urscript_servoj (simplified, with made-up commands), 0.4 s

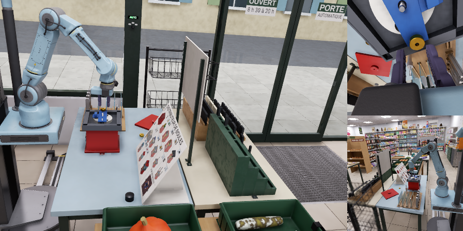R joints 16 15 -3 120 -13 53 70, 437 -132 1005, 1 0 -100, -97 24 -1, 32. Torso joints 501. Base. Camera 433 -1578 1625, 22 88 -42, 98 -20 9
servoj([0.2849, 0.2561, -0.0605, 2.0889, -0.2238, 0.9209, 1.2176])
rq_move(143)
set_torso([0.501])
set_base([0.000, 0.000, 0.0000])

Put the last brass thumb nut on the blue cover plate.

servoj([0.2364, 0.3902, -0.0360, 1.8485, -0.2643, 1.0445, 1.1765])
rq_move(129)
set_base([0.000, 0.000, -0.0002])
